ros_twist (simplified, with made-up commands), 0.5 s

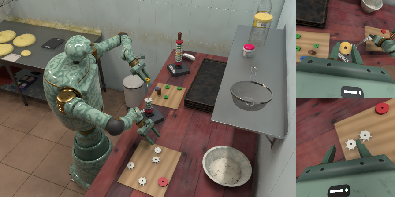R 529 -202 892, 62 -34 -71, -48 -88 -1, 63. L 456 141 1103, 62 -35 -70, -45 -89 5, 34. Base. Camera 614 -1205 2120, -9 75 -66, 100 8 -4

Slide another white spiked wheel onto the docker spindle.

right_twist: {linear: {x: 0.021, y: -0.043, z: -0.089}, angular: {x: 0.00, y: 0.00, z: -0.11}}
right_gripper: {position: 0.063}
left_twist: {linear: {x: -0.025, y: -0.057, z: 0.062}, angular: {x: -0.01, y: 0.00, z: -0.14}}
left_gripper: {position: 0.031}
cmd_vel: {linear: {x: 0.000, y: 0.000}, angular: {z: 0.000}}
